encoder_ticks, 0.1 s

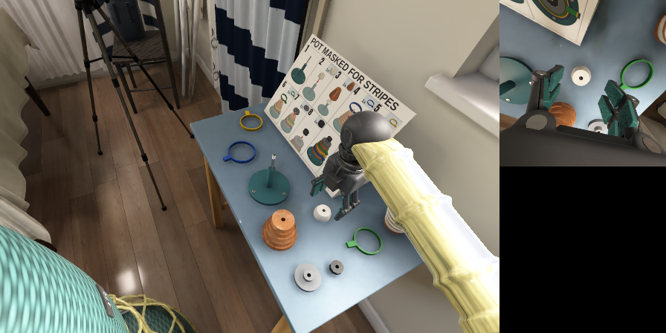R joints 95 38 90 105 95 92 -110, 716 -83 838, -1 -1 -100, -3 -100 1, 72. Torso joints 471. Camera 314 -225 1413, 41 47 -78, 79 -61 4
3126,2478,3068,3248,3123,3095,794,72,471

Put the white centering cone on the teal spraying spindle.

3118,2479,3060,3252,3114,3084,795,72,471
